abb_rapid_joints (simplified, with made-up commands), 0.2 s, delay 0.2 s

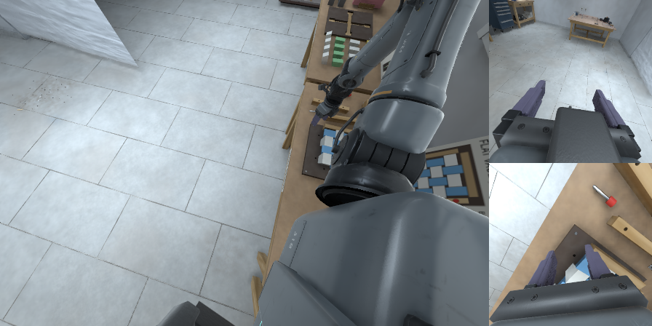R joints -6 118 -78 105 -5 12 -54, 88 -669 101, -1 -1 -100, -52 -86 1, 55. L joints 29 8 20 128 -12 -88 8, 566 425 494, 88 31 -35, 32 -95 -2, 94. Torso joints 443. Base. Head -62 69. Camera 186 -49 790, 17 -32 -93, -88 -47 0
T_ROB_R: MoveAbsJ [-6.0,117.7,-78.5,105.0,-4.7,12.3,-54.5], v10, fine, tool0;
T_ROB_R: g_MoveTo 55.0;
T_ROB_L: MoveAbsJ [28.7,7.7,19.6,128.0,-12.1,-88.0,7.6], v10, fine, tool0;
T_ROB_L: g_MoveTo 94.0;
Set_torso [443.0];
Set_base [0.0,0.0,0.0];
Set_head [-62.0,68.8];

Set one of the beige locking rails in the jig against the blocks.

T_ROB_R: MoveAbsJ [-10.5,112.7,-87.1,91.1,8.1,20.8,-77.9], v300, fine, tool0;
T_ROB_R: g_MoveTo 42.0;
Set_base [0.2,0.1,0.0];
